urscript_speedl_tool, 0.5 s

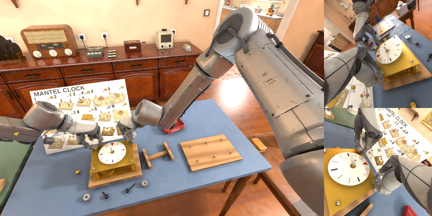R -150 542 477, -4 100 1, -78 -4 63, 9, tips 16 32 134, 17 66 135, 7 48 69, -11 45 61. L -287 541 438, 2 100 2, -91 2 -42, 9, tips 16 -33 134, 17 -66 135, 7 -48 68, -11 -46 60. Base. Camera 639, 0 61 79, 100 0 0

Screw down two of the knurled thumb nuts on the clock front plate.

speedl(in_tool([-0.004, -0.003, 0.002, 0.02, -0.09, 2.12]), a=5) # right
rq_move(255) # right
set_thumb([-0.001, 0.002, -0.001]) # right
set_index([0.000, 0.002, 0.001]) # right
set_middle([0.000, 0.001, -0.002]) # right
set_ring([0.000, 0.002, -0.001]) # right
speedl(in_tool([-0.001, 0.002, 0.001, -0.01, 0.06, 2.09]), a=5) # left
rq_move(255) # left
set_thumb([0.000, 0.000, 0.000]) # left
set_index([0.000, 0.000, 0.000]) # left
set_middle([0.000, 0.000, 0.000]) # left
set_ring([0.000, 0.000, 0.000]) # left
set_base([0.000, 0.000, 0.000])
